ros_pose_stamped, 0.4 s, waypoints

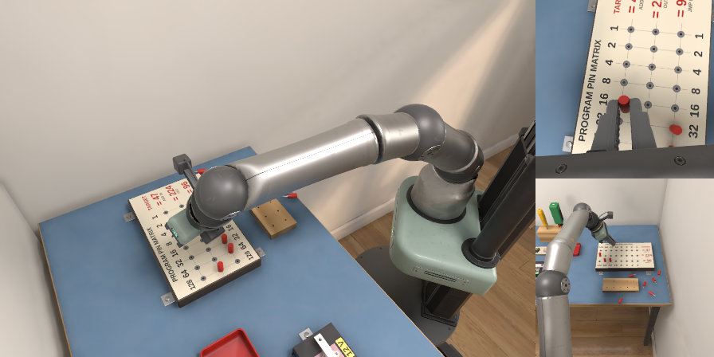R 564 462 920, 45 -24 -86, -47 -89 0, 10. Base. Camera 299 847 1499, 20 -69 -70, -95 -31 3
pose: {position: {x: 0.5639, y: 0.4615, z: 0.9199}, orientation: {x: 0.936, y: -0.231, z: 0.257, w: 0.063}}
gripper: {position: 0.0103}
base: {forward: 0.0000, left: 0.0000, turn_left: 0.000}

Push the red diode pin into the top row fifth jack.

pose: {position: {x: 0.5940, y: 0.4458, z: 0.8884}, orientation: {x: 0.886, y: -0.193, z: 0.412, w: 0.089}}
gripper: {position: 0.0005}
base: {forward: 0.0002, left: -0.0001, turn_left: 0.000}
